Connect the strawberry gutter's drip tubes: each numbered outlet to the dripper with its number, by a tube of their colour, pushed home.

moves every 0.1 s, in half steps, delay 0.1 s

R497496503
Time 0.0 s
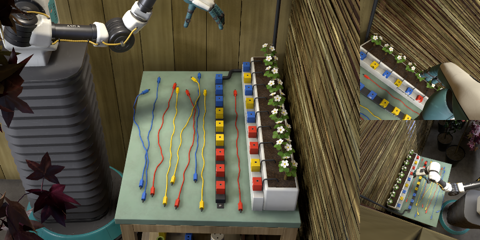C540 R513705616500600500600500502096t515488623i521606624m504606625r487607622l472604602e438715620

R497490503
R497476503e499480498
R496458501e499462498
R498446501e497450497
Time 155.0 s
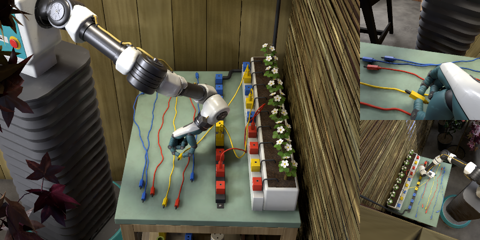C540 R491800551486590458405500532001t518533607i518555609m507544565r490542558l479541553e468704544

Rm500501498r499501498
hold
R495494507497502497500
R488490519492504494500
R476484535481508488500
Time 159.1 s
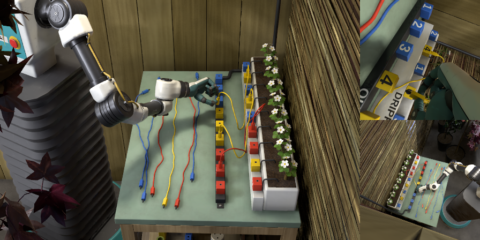C540 R528786612586536464539500592002t517534607i518555610m507546562r490544556l477542551e440737544

R508508506494498493500
R509516508492498492500
R508520508493500495500
R504522506
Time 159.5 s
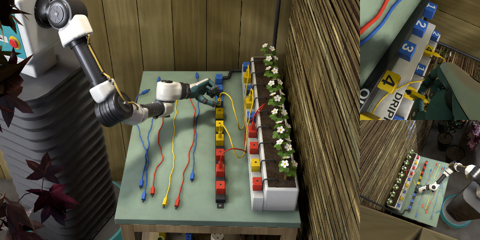C540 R530788612588531463538501592002t517534606i518555610m507546562r490544556l477542551e438741548

R501518503498500499500
R497514503
R497512503
R497508503
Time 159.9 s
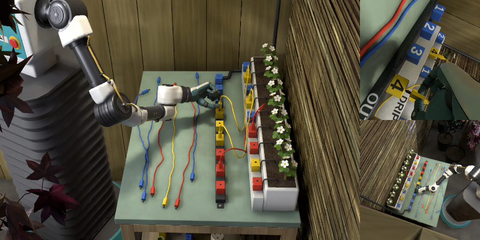C540 R530792613588530463538502592002t517534606i518556610m507546562r490544556l477542551e437743550

R497506501i503484490m500499501l501500500
R497504501t501511493i504482488
Rt501513491i504480485
Rt502515490i505478483
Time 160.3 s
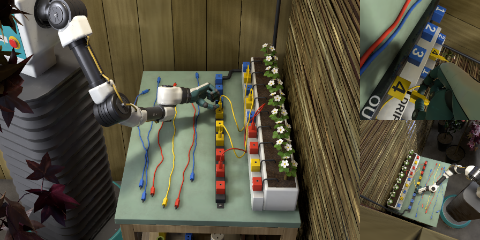C540 R530793613588530463538502592001t516534606i519556610m507545563r490544556l478542551e437743550

Rt502517488i505477481
Rt503519487i506475479
hold
hold
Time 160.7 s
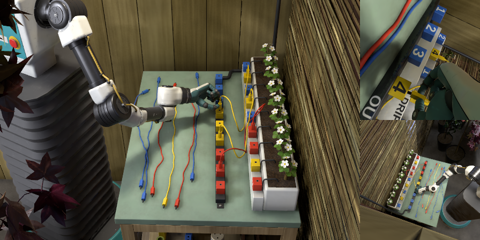C540 R530793613588530463538502592001t516534606i518556610m507545563r490544556l478542551e437743550

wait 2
R497504501500500500500
R497508501501500498500
R496512498503500499500
R496516498505500498500
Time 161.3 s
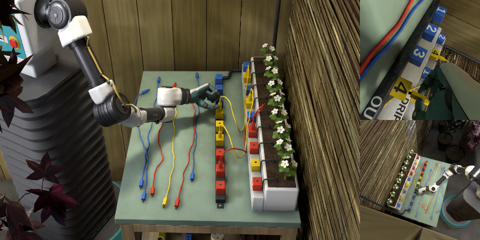C540 R530793613588529463538501592001t516535606i518556610m507545563r490544556l478542551e437744551

R497520497505500498500
R497524497505500498500
R497524497
R499520497
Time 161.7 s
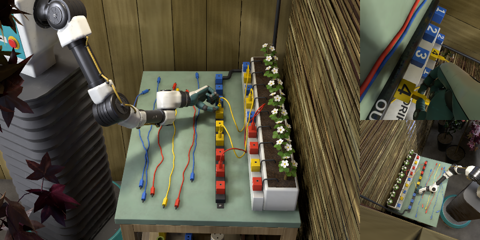C540 R530795613589528464538497592000t514535606i518556611m507545563r490544556l478542551e436744551

R497518497
R497518497499500502500
hold
hold
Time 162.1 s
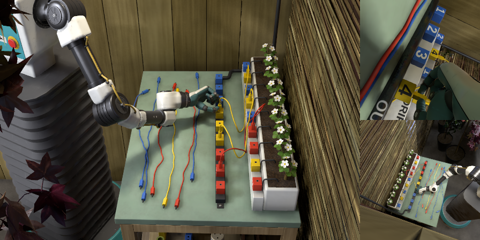C540 R530795613589528465538496593000t514535606i518556611m507545563r490544556l478542551e437744552

R498512499t505515492i505480485
R498506499t502505497i502492496
R497502501t500499500i500501500
R495496502t500497500i500503500
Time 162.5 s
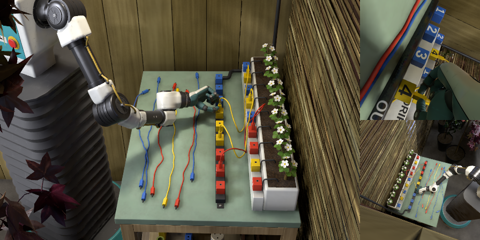C540 R530796613589529465538497593001t513535606i519557611m507545563r490544556l478542551e436744551

R482486507t500495500i499505500
R465474516500502500500t501490500i498513498m500499505r500498503l500498504
R448462526507506503500t503495500i499509497m500498507r500499503l500499503
R442454534517510512500i500504498m499499507r500499505l501498506
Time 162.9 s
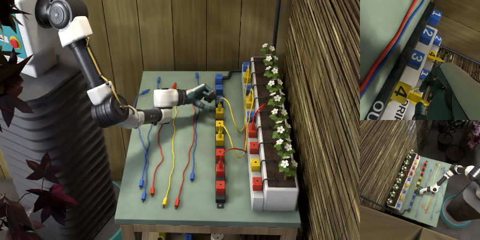C540 R524792615588530464539496592015t515526606i517568609m507543567r490542558l478540553e433745550

R446450544530516521500m499500506r500499503l501500503
R453454554538520529500i500499500r500497504l500500503
R460462568545524532500t501501500r500498504l500500502
R466472575547526533500m500500501
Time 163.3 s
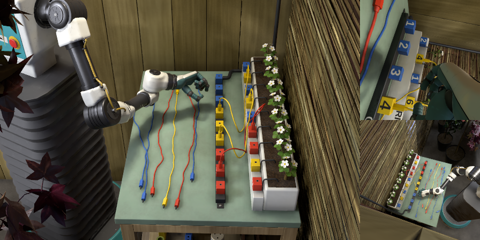C540 R514784625576554464552482583014t517527606i517567608m506543573r490540563l478540557e426750554

R470480581549528534500l501500501
R473486584548528536500r500501501l501500501
R477494584546526535500
R479498585548526536500r500500501
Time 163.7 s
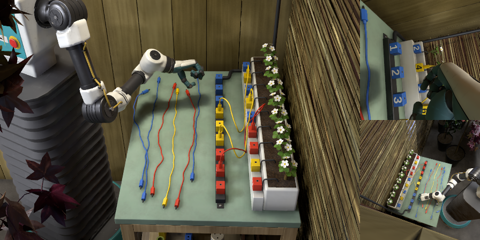C540 R508783641553581474572473564013t517528606i517567608m506543574r490540565l479540559e422757571

R482504584548526536500l500499501
R486508583549526534500
R491514583547526533500
R493522582548526536500
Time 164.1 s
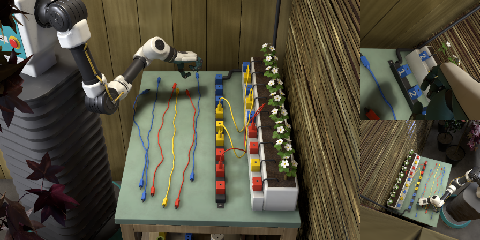C540 R504786659529596497588475540013t517528606i517567608m506543574r490540566l479539560e422760587

R499528580548526536500
R505536574549526534500
R516544564547526533500
R523550549545524532500
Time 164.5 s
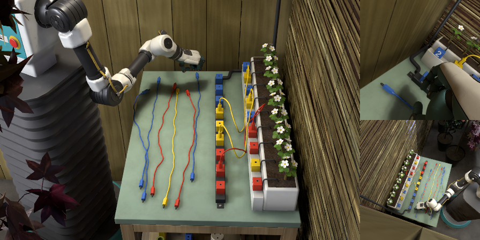C540 R505793675507596525598488517013t517528606i517567608m506543574r490540566l479539560e426759596

R524542530537520526500
R519530512525514517500
R509514504512506507500
hold
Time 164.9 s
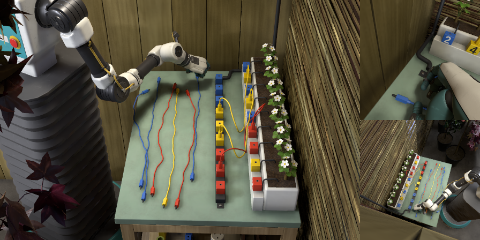C540 R508800680497590543600500505013t517528606i517567608m506543574r490540566l479539560e430758598

hold
R498496499
R498496499500500500500
hold
hold
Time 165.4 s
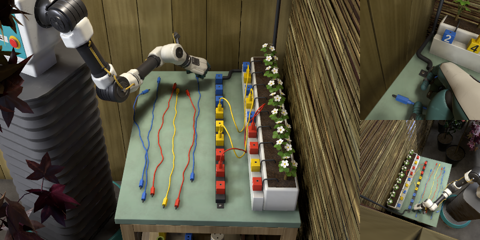C540 R508800680497590543600500506013t517528606i517567608m506543574r490540566l479539560e430757597

R498508510
R497520518
R496534531
R495542537501498498500
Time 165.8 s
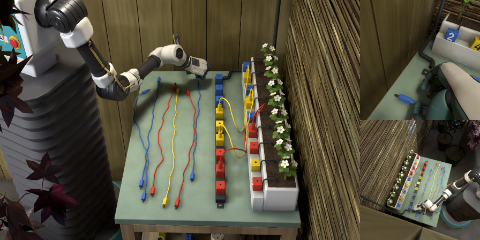C540 R508804683497590543600500506013t517528606i517567608m506543574r490540566l479539560e430757601

R496544531
R497536516
R500522504
R498512499
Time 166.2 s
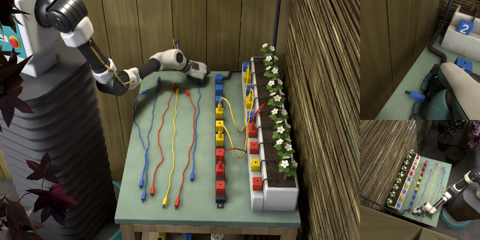C540 R508812687497590543600500506013t517528606i517567608m506543574r490540566l479539560e429756607

R498504499
hold
Rt500499501i500499500
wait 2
Rt500504500i501495500
hold
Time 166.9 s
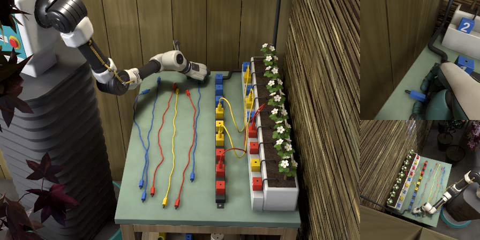C540 R508812687498590544600499507012t518528606i517566608m506543574r490540566l479539560e429756607

Ri501495500
Rt499503500i500495500
Ri500495500
Rt499502500i500495500
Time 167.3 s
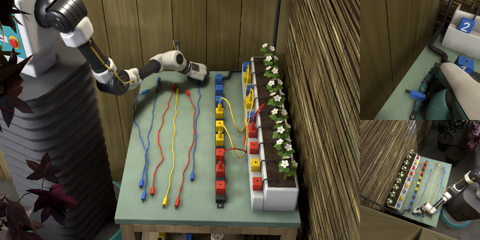C540 R508812687498590544600499507005t518532606i518560608m506543574r490540566l479539560e429756607

Rt500502499i500497498
Rt501511495i502490494m500500498r500501498l500501498
Rt502519489i504483488m500500497r500500497l501500497
Rt503522487i505480486m500500497r500500497l501500497
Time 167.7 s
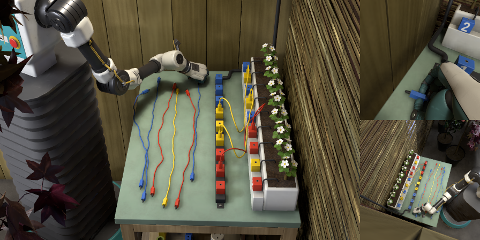C540 R508813687498590544600499506002t518534605i519557607m506543572r490540565l479539559e429756607

R496498498i504480487m500500497r500500497l501501497
R496494498m500500497r500500497l501500497
R497486497m500500497r500500497l500500498
R498476495t502520488i504481488m500500497r500500497l500500498
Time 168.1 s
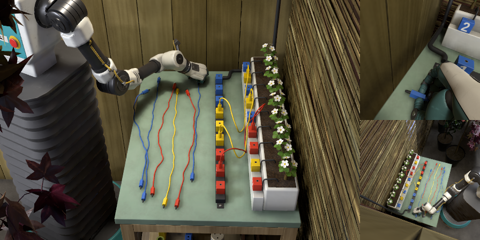C540 R508812687498590544600500506000t518535606i519557607m506543568r490540561l479539555e429757607

R499462487t501517490i503483489m500500497r500501497l500500498
R499450476t501513493i502487492m500500497l500501498
R499448471t501509495i502490494m500500497r500501497l500501498
R499458476m500501498
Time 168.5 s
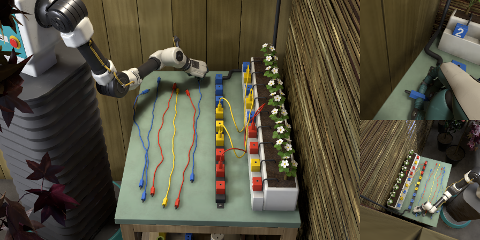C540 R508805684498590544600499506000t518535606i520557608m506543564r490541558l479540552e429757601

R500472485r499501499l500501499
hold
hold
Rm500501500r500502500l500501500
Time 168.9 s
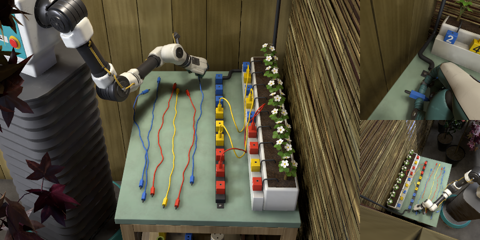C540 R509801681498590544600500506001t518534606i519557608m506544563r490541556l478541551e430757599

hold
R498494499
R500480496493496495500
R504462491482492490500
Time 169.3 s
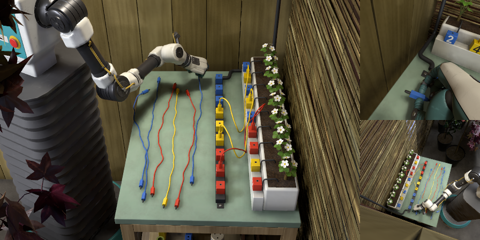C540 R509800681498591542600499507002t518534606i519557608m506545563r490543556l478542551e430757598

R513434484469486480500
R523414473459480474500
R532404461452476471500
R537408453452476471500t501512494i502488493
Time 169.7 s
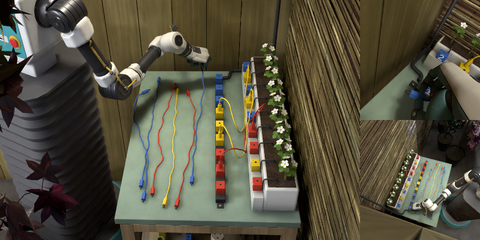C540 R513785675509598518597487521002t518534606i519557608m506545563r490543556l478542551e434756599

R544412447451476468500t502514492i503486491
R547420440449476467500r500500499
R553426438448476469500t501509495i501490494m500500499
R556432435450476470500
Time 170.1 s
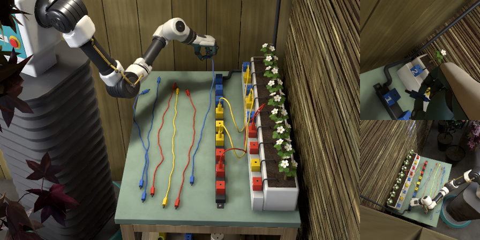C540 R524769662530595488587478543002t518534606i518557608m506545563r490543556l478542551e441753597

R560440432451476468500i502490494
R563452429451476468500t501511494i502489493
R567466429451476468500m500500501
R571484430451476468500t501509495i502490494
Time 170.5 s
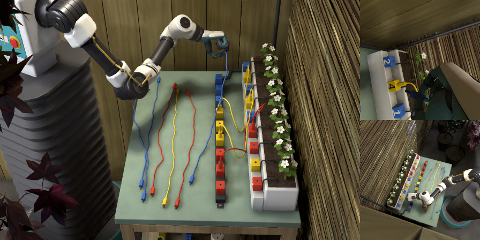C540 R538759647553578465574479564002t518534606i518557608m506545562r490543556l478542551e450748587

R569512434451476468500t501510494i502489493
R568534442451478468500t501513493i503487491
R559560458451478468500t501515492i503485490
R547572470454478470500t502517490i504483488
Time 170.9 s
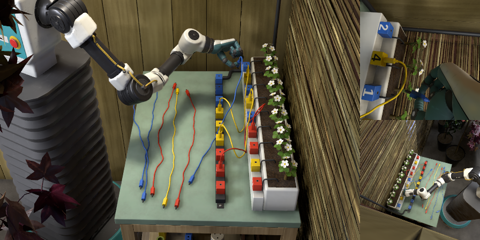C540 R553764635573549453559490580002t518534606i519557608m506545563r490543556l478542551e452746578

R530568485464480478500t502519488i504481486
R516550494474486485500t503521487i505480485
R504526500t502521487i504480486
Rt502517491i504483490m500500499l500500499
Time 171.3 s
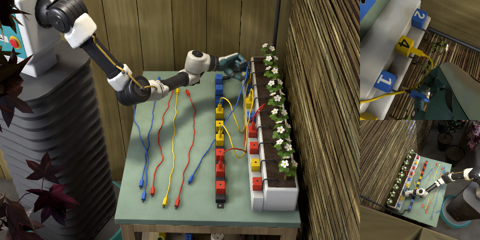C540 R558775633583530453550500587002t518535606i519557608m506545563r490543556l478542551e450747580

Rt501513494i503487493m500501498r500501499
R500494500500500500500t501511495i503488494
Rt501512494m501500500
Rm500499501
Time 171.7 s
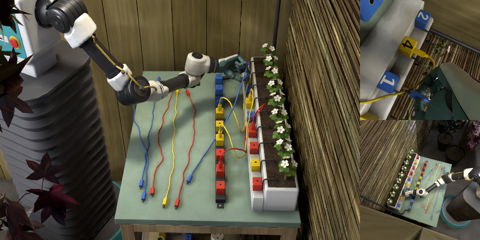C540 R558775633583530453550500587002t518534607i518556609m506546561r490544555l478542550e451747580

R497496501
R499498502
R504502502502500501500
R508506501503498503500
R508512501503498503500r500499501l501500501
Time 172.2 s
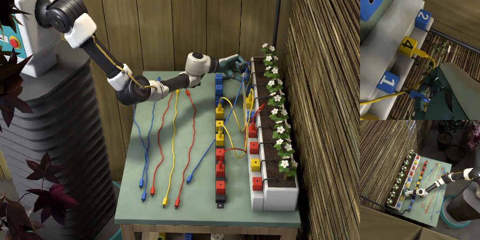C540 R559775633583531453550500587002t518534607i518556609m506545562r490544555l478542550e451747581

R506516502503500503500
R501518503
R499514502
R498512499
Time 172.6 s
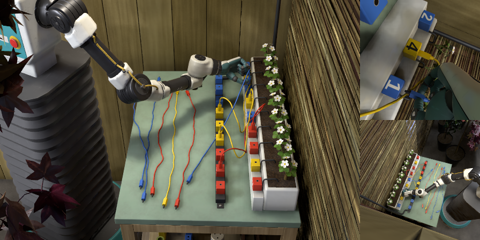C540 R560779633582533454549499587002t518534607i518556609m506545562r490543556l478542551e451747583

R498510499
R496506498
R496504498t502515492i503486491
Rt502517491i503484490
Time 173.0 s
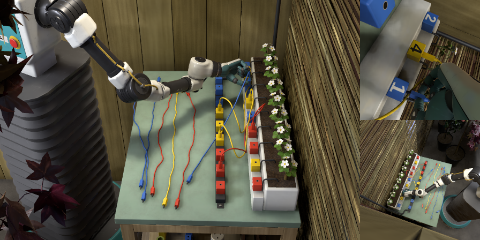C540 R560781633582533454549499587002t517534606i518556609m506545562r490543556l478542551e451747583

R498504499t502519489i504482488
Rt503521487i504480486
Rt504523485i505478483
R496502498500500500500t504524484
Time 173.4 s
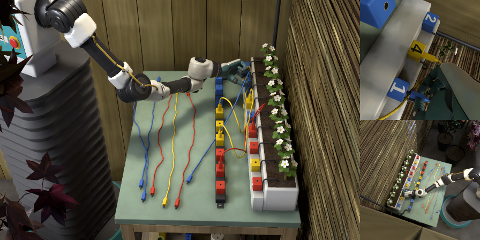C540 R560781633582533454549499587001t517535606i519556609m506545562r490543556l478542551e451747583

R496504498i505477483
R498508499
R496512498503500499500
R497518497506500501500
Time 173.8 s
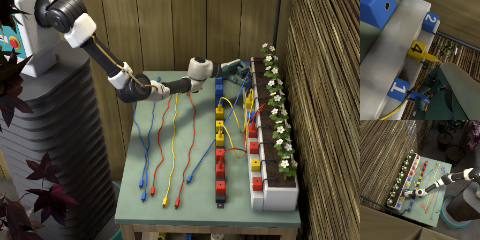C540 R560781633582533454549498587001t517535606i518556609m506545562r490543556l478542551e451747583

R495520496506500501500
R495524496506500501500
R495526496504500500500
R498524495
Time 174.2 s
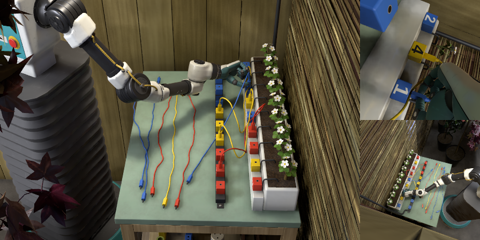C540 R560783633583534456549493587000t515535606i518557609m506545562r490543556l478542551e451747583

hold
hold
R497514497
R499508497
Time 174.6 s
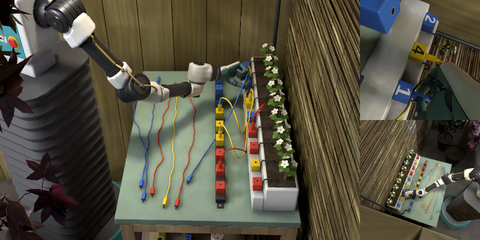C540 R560783633583534457549492587000t514536606i518557610m506545562r490543556l478542551e451747583

R498498499499502502500
R497488501
R496480500500500500500
R491476501t505524484i505476481
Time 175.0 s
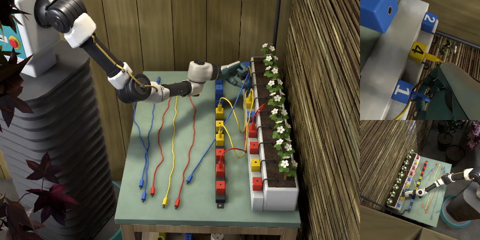C540 R560782633582535456549493587000t516535606i519557610m506545562r490543556l478542551e451747582

R481476498t504522486i505478483
R471478496t504524484i506476481
R468490493
R478494495t503521487i505479484r499501499
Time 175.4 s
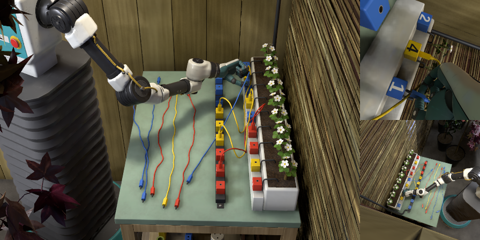C540 R557779632583535456549493587000t517536606i518557610m506545562r490543556l478542551e449747578

R490496498t502516491i504482488m500501499l500500499
Rt502512494i503486491
hold
Rm500500501
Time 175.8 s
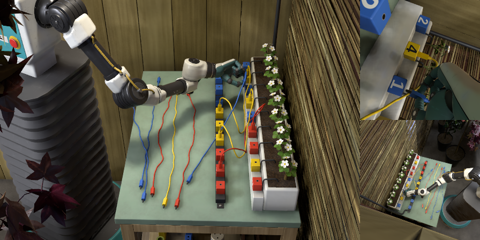C540 R555779632583535456549493587001t517535607i518557610m506546561r489544555l478542550e449748577

R497496501
hold
hold
R497496501
hold
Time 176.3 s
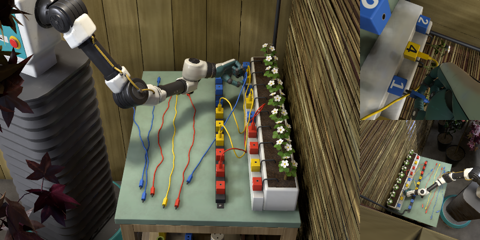C540 R555779632583535456549493587001t517535607i519557610m506546562r489544555l478542550e449748577

hold
R498498504494500498500
R501498509487502495500
R506498511482502492500
R511498511481500494500
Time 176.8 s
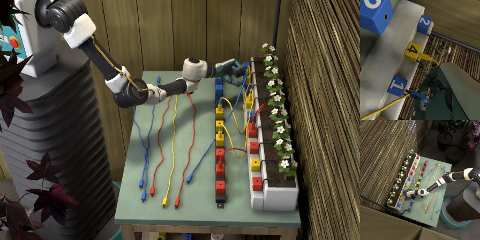C540 R555779633583531454549496587001t517535607i519556610m506546562r489544555l478542550e449748580

R515498506488500497500
R515496500494500498500
R512496497
R508496497
